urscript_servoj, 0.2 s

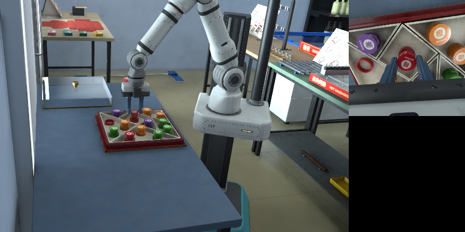R joints 60 21 123 0 36 96, 272 -369 843, -1 0 -100, -41 91 0, 37. Torso joints 415. Base. Camera 1694 -28 1478, -91 -11 -40, -16 98 9
servoj([1.0485, 0.3696, 2.1479, -0.0065, 0.6284, 1.6735])
rq_move(170)
set_torso([0.415])
set_base([0.000, 0.000, 0.0000])

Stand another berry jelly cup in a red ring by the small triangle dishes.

servoj([1.0484, 0.3877, 2.1556, -0.0071, 0.6018, 1.6740])
rq_move(184)
set_base([0.000, 0.000, -0.0001])
